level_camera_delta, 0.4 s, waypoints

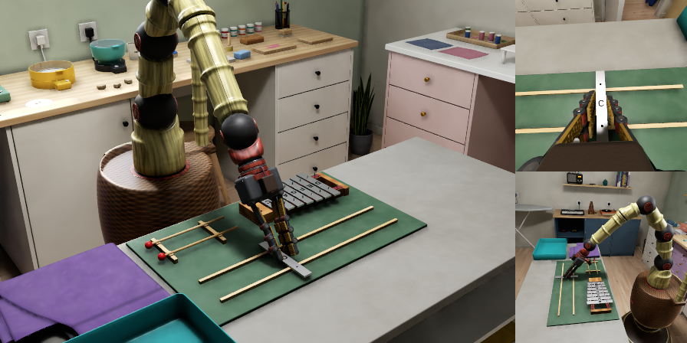R 46 750 1156, 34 83 -45, -80 0 -60, 21. Base. Camera 789, -1 44 90, 100 1 0

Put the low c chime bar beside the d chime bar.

R508467522502499500492 B500500500
